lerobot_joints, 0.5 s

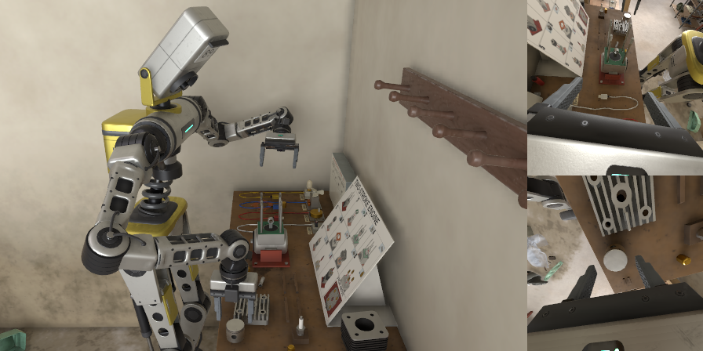R joints 11 69 -38 117 -120 79 -54, 316 -332 68, 0 0 -100, 100 6 0, 69. L joints 2 55 12 108 -72 98 -68, 346 286 251, 0 -77 -64, -100 0 0, 110. Torso joints 483. Base. Camera 522 -1214 830, -14 91 -38, 99 15 1
{"right_j1.pos": 11.3, "right_j2.pos": 69.1, "right_j3.pos": -37.6, "right_j4.pos": 117.1, "right_j5.pos": -120.3, "right_j6.pos": 78.5, "right_j7.pos": -54.0, "right_grip.pos": 63, "left_j1.pos": 2.0, "left_j2.pos": 54.7, "left_j3.pos": 12.1, "left_j4.pos": 107.7, "left_j5.pos": -71.8, "left_j6.pos": 97.9, "left_j7.pos": -68.3, "left_grip.pos": 100, "t1.pos": 482.7, "forward.pos": 0.0, "left.pos": 0.0, "turn_left.pos": 0.0}

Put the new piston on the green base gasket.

{"right_j1.pos": 10.2, "right_j2.pos": 66.6, "right_j3.pos": -39.5, "right_j4.pos": 113.7, "right_j5.pos": -123.4, "right_j6.pos": 76.0, "right_j7.pos": -55.0, "right_grip.pos": 63, "left_j1.pos": 2.0, "left_j2.pos": 54.7, "left_j3.pos": 12.1, "left_j4.pos": 107.7, "left_j5.pos": -71.8, "left_j6.pos": 97.9, "left_j7.pos": -68.3, "left_grip.pos": 100, "t1.pos": 482.7, "forward.pos": -0.3, "left.pos": 0.0, "turn_left.pos": 0.0}
